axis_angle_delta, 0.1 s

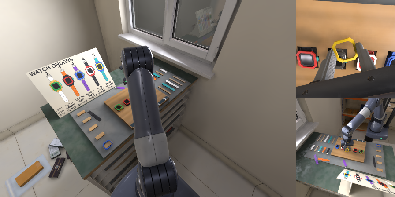R 554 -279 928, 0 2 -100, 38 -92 -1, 39. Base. Head -43 46. Camera 0 97 1530, 50 -48 -72, -69 -73 0

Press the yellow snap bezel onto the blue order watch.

position: -1.7 -5.9 0.0; rotation: -0.03 0.01 -1.00 11.0; gripper: 3.1
